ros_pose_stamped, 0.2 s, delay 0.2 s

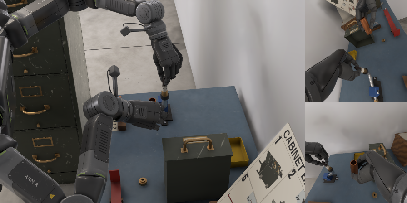R 495 -60 230, 23 68 -70, 95 -32 0, 20, tips 15 30 124, 20 65 126, 5 64 125, -12 59 122, -28 61 110. L 561 107 211, 0 1 -100, -37 93 0, 0, tips 15 -35 124, 16 -58 125, 6 -44 70, -9 -40 62, -21 -39 57. Base. Camera 355 -1179 1185, 10 77 -63, 99 -15 -3
right_pose: {position: {x: 0.4948, y: -0.0602, z: 0.2298}, orientation: {x: -0.748, y: -0.536, z: -0.316, w: 0.229}}
right_gripper: {position: 0.0200}
right_thumb: {thumb_x: 0.0154, thumb_y: 0.0295, thumb_z: 0.1244}
right_index: {index_x: 0.0203, index_y: 0.0649, index_z: 0.1260}
right_middle: {middle_x: 0.0046, middle_y: 0.0641, middle_z: 0.1252}
right_ring: {ring_x: -0.0124, ring_y: 0.0586, ring_z: 0.1218}
right_little: {little_x: -0.0277, little_y: 0.0610, little_z: 0.1095}
left_pose: {position: {x: 0.5610, y: 0.1065, z: 0.2107}, orientation: {x: -0.189, y: 0.982, z: 0.002, w: 0.001}}
left_gripper: {position: 0.0004}
left_thumb: {thumb_x: 0.0150, thumb_y: -0.0355, thumb_z: 0.1239}
left_index: {index_x: 0.0162, index_y: -0.0578, index_z: 0.1253}
left_middle: {middle_x: 0.0063, middle_y: -0.0438, middle_z: 0.0699}
left_ring: {ring_x: -0.0094, ring_y: -0.0399, ring_z: 0.0620}
left_little: {little_x: -0.0208, little_y: -0.0394, little_z: 0.0566}
base: {forward: 0.0000, left: 0.0000, turn_left: 0.000}

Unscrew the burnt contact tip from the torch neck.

right_pose: {position: {x: 0.4948, y: -0.0606, z: 0.2300}, orientation: {x: -0.749, y: -0.536, z: -0.315, w: 0.228}}
right_gripper: {position: 0.0049}
right_thumb: {thumb_x: 0.0171, thumb_y: 0.0453, thumb_z: 0.1200}
right_index: {index_x: 0.0202, index_y: 0.0544, index_z: 0.1229}
right_middle: {middle_x: 0.0050, middle_y: 0.0589, middle_z: 0.1232}
left_pose: {position: {x: 0.5609, y: 0.1069, z: 0.2108}, orientation: {x: -0.512, y: 0.859, z: 0.000, w: -0.002}}
left_gripper: {position: 0.0000}
left_thumb: {thumb_x: 0.0169, thumb_y: -0.0476, thumb_z: 0.1208}
left_index: {index_x: 0.0181, index_y: -0.0452, index_z: 0.1210}
left_middle: {middle_x: 0.0063, middle_y: -0.0439, middle_z: 0.0659}
left_ring: {ring_x: -0.0099, ring_y: -0.0398, ring_z: 0.0587}
left_little: {little_x: -0.0206, little_y: -0.0394, little_z: 0.0537}
